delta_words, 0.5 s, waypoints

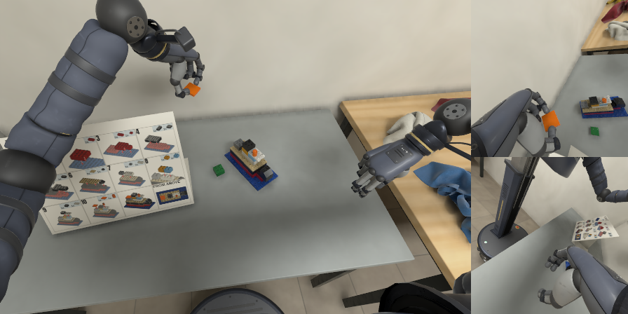R 343 493 279, 0 100 0, -95 0 -32, 43, tips 15 18 125, 24 75 125, 6 76 126, -10 40 66, -21 39 59. L -109 339 469, 5 100 -3, -45 0 -89, 16, tips 17 -25 108, 17 -66 108, 6 -45 63, -10 -43 56, -22 -41 51. Base. Camera 666, 0 79 61, 100 0 0

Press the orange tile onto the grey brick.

R right 0 open 1i500500500m500500500r500499500l500500500 L right 99 down 53 away 40 cw 11 tipright 1 close 15t501484493i502516492m500500500r500500500l501501501 B500500500
